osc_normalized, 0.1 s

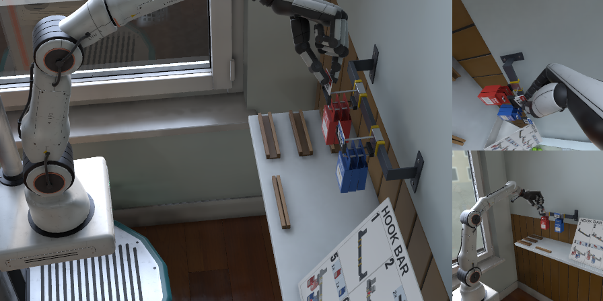R 686 -154 1130, 7 -66 -75, 99 -6 15, 0, tips 21 56 176, 23 75 178, 9 64 89, -15 61 79, -31 59 73. Base. Camera 275 -1226 2085, 12 68 -72, 98 -19 -1

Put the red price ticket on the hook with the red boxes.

[-0.006, -0.001, -0.006, 0.017, 0.004, 0.000, 1.00, 0.000, 0.000, 0.000, 0.000, 0.000, 0.000, 0.000, 0.000, 0.000, 0.000, 0.000, 0.000, 0.000, 0.000, 0.000, 0.000, 0.000, 0.000]
